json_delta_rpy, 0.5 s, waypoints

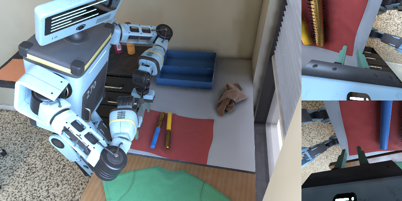R 262 -59 49, 0 1 -100, 100 2 0, 32. L 264 139 43, -2 0 -100, -100 -1 2, 31. Base. Camera 670 -860 1038, -26 71 -66, 96 27 -8

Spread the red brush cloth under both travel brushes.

{"right": {"position": {"x": 0.0, "y": 0.0, "z": -28.2}, "rotation": {"roll": 0.1, "pitch": -0.1, "yaw": 0.0}}, "left": {"position": {"x": 1.1, "y": -0.1, "z": -30.2}, "rotation": {"roll": -0.1, "pitch": -0.1, "yaw": 0.0}}, "base": {"forward": -0.1, "left": 0.0, "turn_left": 0.0}}
